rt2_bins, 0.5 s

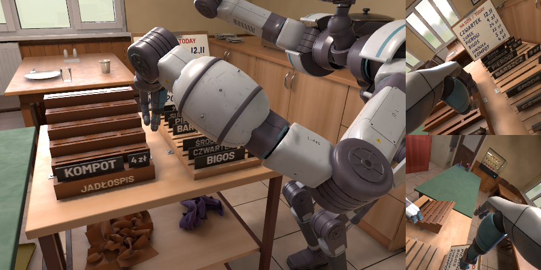R 722 -221 511, 0 0 -100, 100 0 0, 119, tips 21 -14 152, 30 130 154, 6 130 155. L 789 67 143, 3 -13 -99, -8 99 -13, 15, tips 21 -40 153, 34 -75 154, 9 -75 155. Base. Camera 889 829 454, -28 -86 -42, -95 30 1

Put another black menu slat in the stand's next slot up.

0 128 128 128 128 128 128 0 128 128 128 128 128 128 128 128 128 63 57 127 127 130 130 223 128 128 128 128 128 128 128 128 128 128 128 128
